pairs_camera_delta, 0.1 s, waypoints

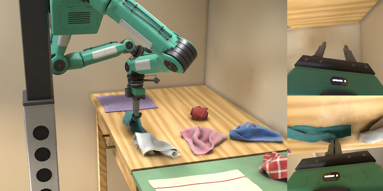R -33 75 1836, 0 96 28, 35 26 -90, 3. L 93 -173 2221, 86 38 34, -11 -50 86, 60. Base. Camera 846, 0 -95 -30

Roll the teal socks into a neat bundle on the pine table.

R: position x=+16 y=+44 z=-22 rotation rx=+0.2 ry=+0.5 rz=+0.1 grip=+1 | L: position x=+0 y=+0 z=+0 | base forward=+0 left=+0 turn_left=+0.0
